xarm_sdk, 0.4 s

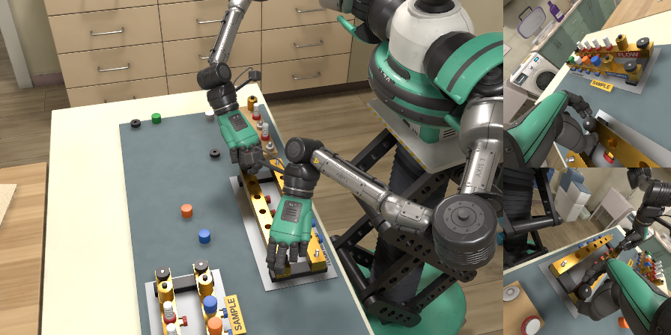R 404 -99 73, -1 -1 -100, -27 96 -1, 36, tips 15 21 124, 23 72 125, 7 72 125, -10 40 66, -22 39 60. L 439 200 73, 0 -2 -100, -59 -81 1, 36, tips 15 -21 124, 24 -72 125, 6 -72 125, -10 -40 66, -21 -39 59. Base. Camera 746 889 945, -26 -72 -65, -94 34 0
right.set_servo_cartesian([404.2, -98.6, 73.0, -179.5, -0.7, -164.5])
right.set_gripper_position(315)
right.move_thumb(15.0, 21.5, 124.3)
right.move_index(23.4, 71.9, 125.3)
right.move_middle(6.7, 72.1, 124.9)
right.move_ring(-10.2, 40.4, 65.9)
right.move_little(-21.5, 39.3, 59.6)
left.set_servo_cartesian([439.0, 200.4, 73.0, 179.2, -0.5, -36.2])
left.set_gripper_position(315)
left.move_thumb(15.3, -21.1, 124.5)
left.move_index(23.6, -71.5, 125.3)
left.move_middle(6.2, -71.9, 125.0)
left.move_ring(-9.6, -39.9, 66.2)
left.move_little(-21.1, -38.7, 59.2)
base.move(0.0, 0.0, 0.0)

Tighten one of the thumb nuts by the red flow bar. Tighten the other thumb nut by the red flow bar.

right.set_servo_cartesian([405.9, -97.9, 73.2, -180.0, -0.5, -131.3])
right.set_gripper_position(206)
right.move_thumb(15.1, 28.3, 124.3)
right.move_index(23.4, 64.5, 125.3)
right.move_middle(6.7, 65.9, 124.9)
right.move_ring(-10.3, 40.1, 65.4)
right.move_little(-21.3, 39.3, 59.8)
left.set_servo_cartesian([438.7, 199.5, 72.7, 179.7, 0.3, 3.5])
left.set_gripper_position(197)
left.move_thumb(15.3, -29.1, 124.5)
left.move_index(23.6, -63.6, 125.4)
left.move_middle(6.2, -65.6, 125.0)
left.move_ring(-9.6, -40.0, 65.6)
left.move_little(-20.9, -38.6, 59.2)
base.move(0.1, 0.1, 0.0)
